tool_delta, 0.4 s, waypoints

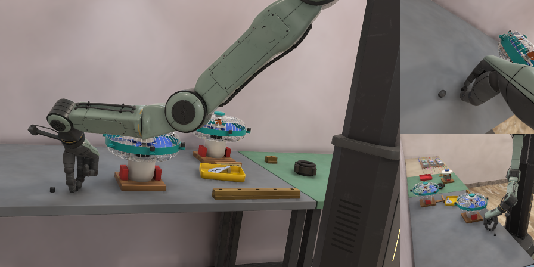R -322 446 1237, 0 100 0, 24 0 97, 8, tips 20 37 148, 21 74 150, 8 52 90, -13 48 80. Base. Camera 466, 2 20 98, 99 -12 0

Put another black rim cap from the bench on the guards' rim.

R500500500500500500492t500503500i501494500m500500499r500500500 B500500500
